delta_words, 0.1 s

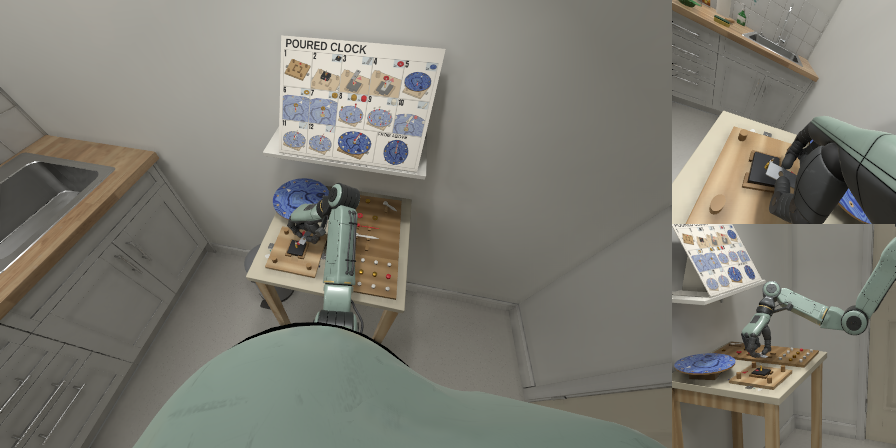R -108 748 508, -7 99 -11, -86 0 52, 6, tips 22 37 129, 24 71 131, 8 54 76, -13 51 67. Base. Head -17 53. Camera 822, 0 80 61, 100 0 0

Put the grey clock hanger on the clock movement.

R left 23 near 3 ccw 12 close 6t500506497i501495497m500500500r500500501 B500500500 E500500
